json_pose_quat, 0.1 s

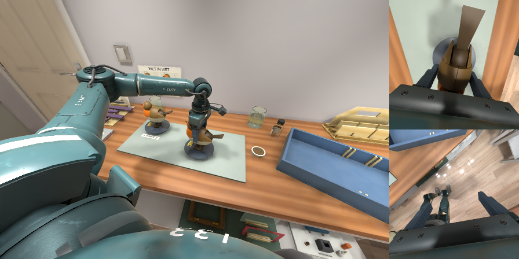R 354 -325 319, 0 0 -100, 0 -100 0, 110. L 467 292 111, 0 1 -100, -99 -12 0, 71. Base. Head 36 39. Camera 99 51 489, 63 46 -62, 59 -81 0
{"right": {"position": [0.354, -0.325, 0.319], "rotation": [0.000, -1.000, 0.000, 0.000], "gripper": 0.110}, "left": {"position": [0.467, 0.292, 0.111], "rotation": [0.002, -0.749, 0.663, 0.002], "gripper": 0.071}, "base": [0.000, 0.000, 0.000], "head": [0.630, 0.674]}

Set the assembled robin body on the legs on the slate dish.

{"left": {"position": [0.467, 0.292, 0.112], "gripper": 0.086}}
